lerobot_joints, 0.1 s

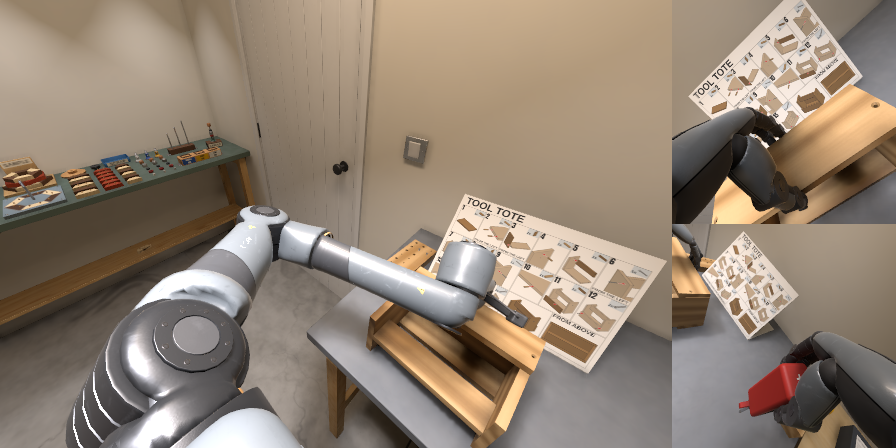R joints 6 67 21 122 79 -88 4, 500 -384 315, 0 0 -100, 92 39 0, 35, tips 7 20 122, 26 71 124, 6 71 124, -14 43 56. L joints 54 57 -66 123 35 -77 76, 558 88 162, 0 1 -100, -100 6 0, 73, tips 17 -3 124, 28 -93 125, 6 -93 124, -17 -93 121. Torso joints 754. Base. Head 44 36. Camera 114 60 645, 58 56 -59, 69 -72 0
{"right_j1.pos": 6.3, "right_j2.pos": 66.6, "right_j3.pos": 21.1, "right_j4.pos": 121.6, "right_j5.pos": 79.4, "right_j6.pos": -88.0, "right_j7.pos": 3.9, "right_grip.pos": 36, "right_thumb_x.pos": 6.9, "right_thumb_y.pos": 19.6, "right_thumb_z.pos": 122.3, "right_index_x.pos": 25.7, "right_index_y.pos": 70.6, "right_index_z.pos": 124.3, "right_middle_x.pos": 5.6, "right_middle_y.pos": 71.3, "right_middle_z.pos": 123.7, "right_ring_x.pos": -13.6, "right_ring_y.pos": 42.9, "right_ring_z.pos": 56.4, "left_j1.pos": 54.4, "left_j2.pos": 57.3, "left_j3.pos": -66.3, "left_j4.pos": 122.5, "left_j5.pos": 35.2, "left_j6.pos": -76.5, "left_j7.pos": 76.4, "left_grip.pos": 76, "left_thumb_x.pos": 16.9, "left_thumb_y.pos": -3.1, "left_thumb_z.pos": 123.9, "left_index_x.pos": 27.8, "left_index_y.pos": -92.7, "left_index_z.pos": 124.7, "left_middle_x.pos": 5.6, "left_middle_y.pos": -93.2, "left_middle_z.pos": 124.3, "left_ring_x.pos": -16.7, "left_ring_y.pos": -93.3, "left_ring_z.pos": 121.2, "t1.pos": 754.3, "forward.pos": 0.0, "left.pos": 0.0, "turn_left.pos": 0.0, "pan.pos": 43.8, "tilt.pos": 36.2}

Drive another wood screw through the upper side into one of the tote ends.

{"right_j1.pos": 6.4, "right_j2.pos": 66.6, "right_j3.pos": 21.1, "right_j4.pos": 121.6, "right_j5.pos": 79.5, "right_j6.pos": -88.0, "right_j7.pos": 3.9, "right_grip.pos": 21, "right_thumb_x.pos": 16.4, "right_thumb_y.pos": 60.5, "right_thumb_z.pos": 108.4, "right_index_x.pos": 23.9, "right_index_y.pos": 48.5, "right_index_z.pos": 117.3, "right_middle_x.pos": 5.6, "right_middle_y.pos": 49.6, "right_middle_z.pos": 112.9, "right_ring_x.pos": -13.5, "right_ring_y.pos": 42.8, "right_ring_z.pos": 56.8, "left_j1.pos": 54.2, "left_j2.pos": 57.2, "left_j3.pos": -66.5, "left_j4.pos": 122.4, "left_j5.pos": 34.9, "left_j6.pos": -76.4, "left_j7.pos": 76.4, "left_grip.pos": 61, "left_thumb_x.pos": 17.4, "left_thumb_y.pos": -11.0, "left_thumb_z.pos": 123.9, "left_index_x.pos": 27.8, "left_index_y.pos": -88.2, "left_index_z.pos": 125.2, "left_middle_x.pos": 5.6, "left_middle_y.pos": -91.2, "left_middle_z.pos": 124.3, "left_ring_x.pos": -16.8, "left_ring_y.pos": -92.3, "left_ring_z.pos": 121.6, "t1.pos": 754.5, "forward.pos": 0.0, "left.pos": 0.0, "turn_left.pos": 0.0, "pan.pos": 43.7, "tilt.pos": 36.2}
